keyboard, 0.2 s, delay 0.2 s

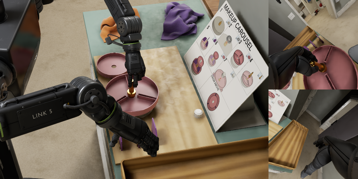R -3 828 651, 0 100 0, 100 0 -8, 81, tips 13 -10 103, 18 89 104, 3 90 105, -11 90 102, -24 88 86. L -11 1084 1138, 0 100 2, -20 -2 98, 10, tips 13 -29 104, 21 -52 106, 5 -51 105, -8 -34 52, -18 -33 46. Base. Camera 1205, 0 70 71, 100 0 0

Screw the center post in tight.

L> e23 x10 thumb -1 0 0 little 0 0 -1
